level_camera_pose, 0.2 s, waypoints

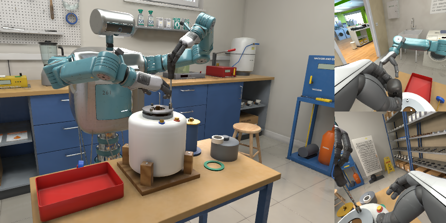R -33 154 835, 20 57 79, 97 0 -24, 46, tips 15 17 124, 22 78 125, 4 77 125. L 24 44 975, -54 84 9, 16 0 99, 26, tips 15 -26 125, 21 -67 125, 4 -67 125. Base. Camera 1243, 1 26 97, 100 -3 0
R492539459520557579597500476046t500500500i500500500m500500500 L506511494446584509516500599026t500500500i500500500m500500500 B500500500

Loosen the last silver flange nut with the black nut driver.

R492538459520557579597500476046 L506511494446584509516500599007t507450472i499530486m501517492
